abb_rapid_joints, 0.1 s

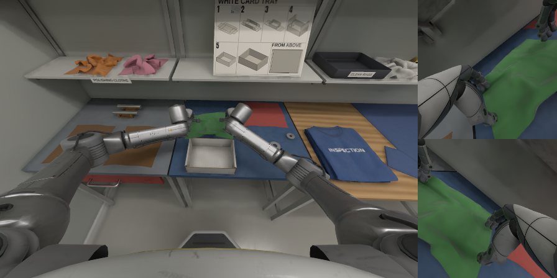R joints 39 24 -43 88 11 -69 51, 746 -121 39, 13 1 -99, 99 6 13, 67, tips 12 10 134, 25 92 135, 6 94 135, -11 95 131. L joints 53 37 -70 91 21 -62 74, 740 110 36, 11 -1 -99, -99 7 -11, 64, tips 12 -11 134, 24 -91 135, 7 -92 135, -11 -92 131. Torso joints 716. Base. Head 0 50. Camera 134 0 629, 64 0 -77, 0 -100 0
T_ROB_R: MoveAbsJ [39.2,24.0,-43.4,88.4,10.9,-68.8,50.7], vmax, fine, tool0;
T_ROB_R: g_MoveTo 67.4;
T_ROB_R: Set_thumb [11.9,9.5,133.8];
T_ROB_R: Set_index [24.5,92.4,135.4];
T_ROB_R: Set_middle [6.1,93.8,135.4];
T_ROB_R: Set_ring [-11.0,94.5,131.3];
T_ROB_L: MoveAbsJ [53.1,37.0,-70.2,91.3,20.7,-61.6,74.3], vmax, fine, tool0;
T_ROB_L: g_MoveTo 63.8;
T_ROB_L: Set_thumb [12.1,-11.1,133.9];
T_ROB_L: Set_index [24.4,-90.6,135.3];
T_ROB_L: Set_middle [6.5,-91.8,135.3];
T_ROB_L: Set_ring [-11.2,-92.2,131.1];
Set_torso [715.6];
Set_base [0.0,0.0,0.0];
Set_head [0.0,50.0];

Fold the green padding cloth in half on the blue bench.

T_ROB_R: MoveAbsJ [41.5,22.7,-43.1,84.7,13.2,-70.3,50.4], vmax, fine, tool0;
T_ROB_R: g_MoveTo 54.8;
T_ROB_R: Set_thumb [12.1,16.1,133.8];
T_ROB_R: Set_index [24.5,89.1,135.5];
T_ROB_R: Set_middle [6.1,91.0,135.4];
T_ROB_R: Set_ring [-11.0,92.2,131.3];
T_ROB_L: MoveAbsJ [55.0,35.1,-69.9,87.4,24.5,-62.6,73.1], vmax, fine, tool0;
T_ROB_L: g_MoveTo 59.7;
T_ROB_L: Set_thumb [11.6,-12.6,133.7];
T_ROB_L: Set_middle [6.5,-90.8,135.3];
T_ROB_L: Set_ring [-11.3,-92.0,131.1];
Set_head [0.1,50.0];
